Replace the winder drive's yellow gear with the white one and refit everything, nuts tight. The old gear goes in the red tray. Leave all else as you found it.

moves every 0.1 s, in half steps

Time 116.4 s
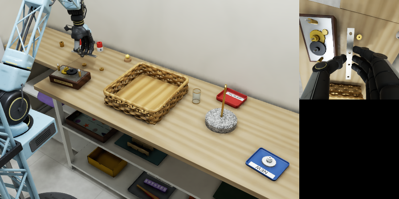C537 R402737686501600502545498589013t500482676i530518678m500518678r470518678e395605588

R544598550
R524604528
R511590513
R502564504t500507498i500496499m500496499r500496499
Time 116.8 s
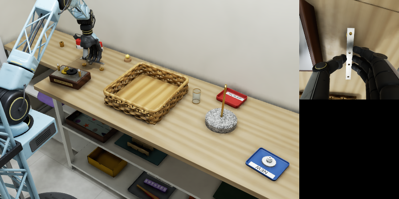C537 R408754693501600502545498589013t500482676i530518678m500518678r470518678e400619598

R498546500t500501500i500499500m500499500r500499500
R498528500t500499500i500501500m500501500r500501500
R500514498
Rt500500499i500501500m500501500r500501500
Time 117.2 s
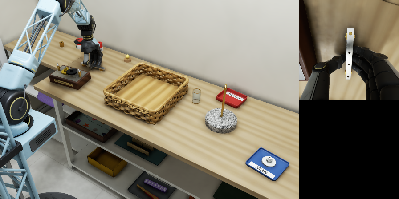C537 R408762694501600503545497589016t500480676i530519678m500519678r470519678e400622601

Rt500499500i500502500m500502500r500502500
Rt500495500i500505500m500505500r500505500
Rt500490500i500509500m500509500r500508500
R500498500t500498500i500501500m500501500r500500499
